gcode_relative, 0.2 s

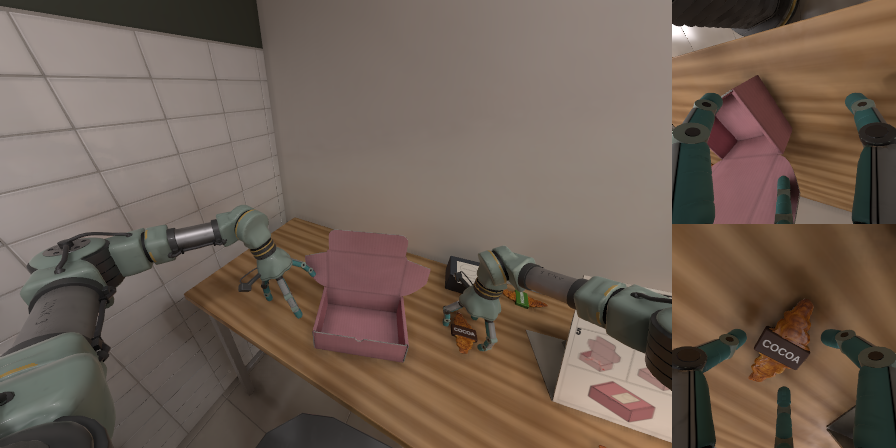R 615 -166 833, -1 0 -100, 7 -100 0, 94, tips 0 -55 147, 47 27 146, -48 27 147. L 467 313 928, 8 -36 -93, -21 90 -37, 142, tips 0 82 147, 71 -41 147, -71 -41 146. Base. Camera 110 36 1426, 79 32 -53, 38 -93 0

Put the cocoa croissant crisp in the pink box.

T1 G91 G1 X0.0 Y0.4 Z-11.2 A0.0 B0.0 C0.0 S94.0
